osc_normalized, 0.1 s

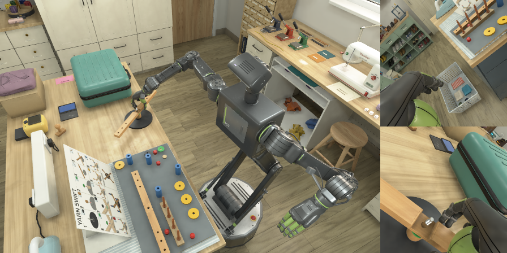R 348 -584 64, 1 3 -100, 60 -80 -2, 49, tips 15 15 125, 23 79 126, 6 79 125, -10 41 63, -21 39 57. L 199 474 206, 0 1 -100, -98 17 0, 96, tips 15 12 123, 21 -106 124, 4 -106 125, -13 -107 122, -28 -104 102. Base. Camera 752 596 1150, -38 -58 -72, -83 55 0

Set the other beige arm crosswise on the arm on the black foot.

[-0.001, 0.003, 0.023, 0.000, 0.000, 0.000, -0.01, 0.000, 0.000, 0.000, 0.000, 0.000, 0.000, 0.000, 0.000, 0.000, 0.000, 0.000, 0.007, -0.002, -0.001, 0.008, 0.000, 0.000, 0.000, 0.000, 0.000, 0.000, -1.00, 0.000, 0.000, 0.000, 0.000, 0.000, 0.000, 0.000, 0.000, 0.000, 0.000, 0.000, 0.000, 0.000, 0.000, 0.000, 0.000, 0.000, 0.000]
